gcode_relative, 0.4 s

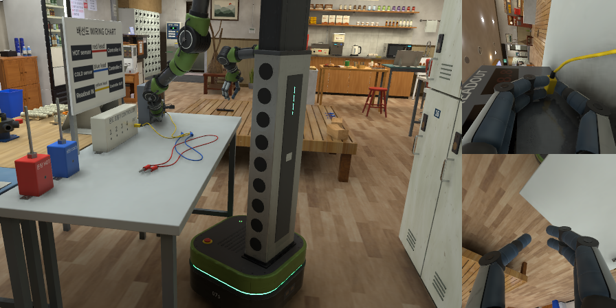R 366 -281 108, 15 -2 -99, 17 98 0, 24, tips 0 -21 145, 12 20 146, -12 20 146. L 535 65 63, 58 -78 -21, -12 17 -98, 8, tips 0 31 143, 12 7 136, -12 6 138. Base. Camera -900 1329 437, 58 -75 -31, -78 -62 3

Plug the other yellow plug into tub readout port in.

T1 G91 G1 X-0.3 Y-0.3 Z0.1 A0.0 B0.0 C0.0 S23.6
T2 G91 G1 X3.6 Y1.4 Z0.1 A-0.1 B0.0 C1.2 S0.1
